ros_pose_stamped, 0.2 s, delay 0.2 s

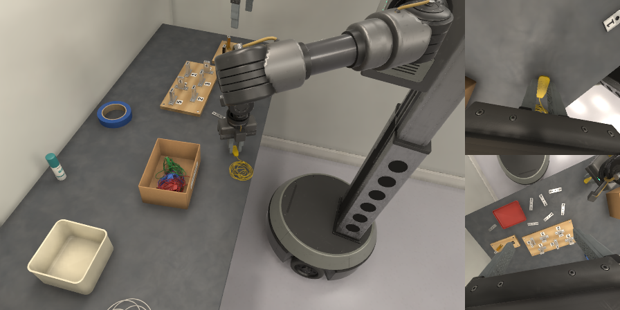R 510 89 332, 0 0 -100, 0 100 0, 110. L 417 325 13, 0 0 -100, -81 -59 0, 19. Camera 212 991 790, 20 -62 -76, -93 -37 6
right_pose: {position: {x: 0.5102, y: 0.0887, z: 0.3315}, orientation: {x: 0.000, y: -1.000, z: 0.001, w: 0.000}}
right_gripper: {position: 0.1100}
left_pose: {position: {x: 0.4167, y: 0.3253, z: 0.0130}, orientation: {x: -0.892, y: 0.452, z: 0.001, w: 0.000}}
left_gripper: {position: 0.0187}

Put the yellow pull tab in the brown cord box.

right_pose: {position: {x: 0.5103, y: 0.0887, z: 0.3315}, orientation: {x: 0.000, y: -1.000, z: 0.000, w: 0.000}}
left_pose: {position: {x: 0.4229, y: 0.3346, z: 0.0536}, orientation: {x: -0.901, y: 0.433, z: 0.001, w: 0.000}}
left_gripper: {position: 0.0002}
